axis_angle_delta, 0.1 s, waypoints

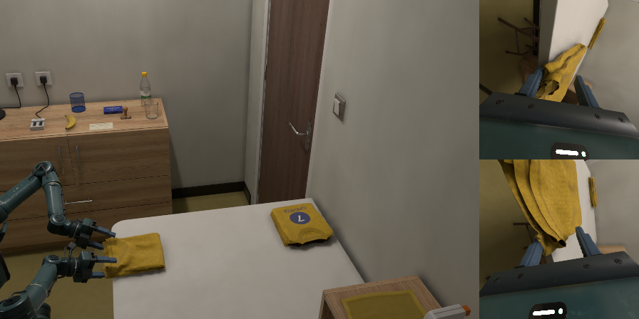R 521 -67 810, 89 21 -40, 41 -1 91, 61. L 523 84 807, 89 -20 -40, 41 -1 91, 60. Base. Camera 620 -1454 2077, 22 83 -51, 97 -24 3

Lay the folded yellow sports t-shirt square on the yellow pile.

right position: 0.0 -0.1 0.0; rotation: -0.76 0.34 0.55 0.8
left position: 0.1 0.0 0.0; rotation: -0.39 0.18 0.90 0.1
base: 0.0 0.0 0.0
